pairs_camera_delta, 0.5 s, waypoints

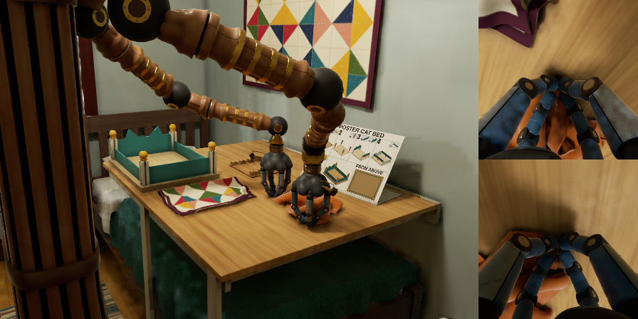R 249 215 1469, -1 96 29, -97 -7 21, 11, tips 0 -16 179, 16 0 179, 0 15 179, -23 1 179. L 150 139 1717, -1 96 29, -31 -28 91, 12, tips 0 12 180, 13 1 181, 0 -19 180, -16 1 179. Base. Camera 645, 2 -96 -29

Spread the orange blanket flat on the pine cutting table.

R: position x=-2 y=+2 z=+0 rotation rx=-0.3 ry=+0.3 rz=+0.5 grip=-11 thumb thumb_x=+0 thumb_y=+5 thumb_z=+0 index index_x=-10 index_y=+0 index_z=+0 middle middle_x=+0 middle_y=-11 middle_z=+2 ring ring_x=+2 ring_y=-1 ring_z=-1 | L: position x=-2 y=+2 z=+1 rotation rx=+0.1 ry=-0.1 rz=+0.3 grip=-12 thumb thumb_x=+0 thumb_y=-10 thumb_z=+1 index index_x=-8 index_y=-1 index_z=+0 middle middle_x=+0 middle_y=+1 middle_z=+0 ring ring_x=+10 ring_y=-1 ring_z=+0 | base forward=+0 left=-1 turn_left=+0.0
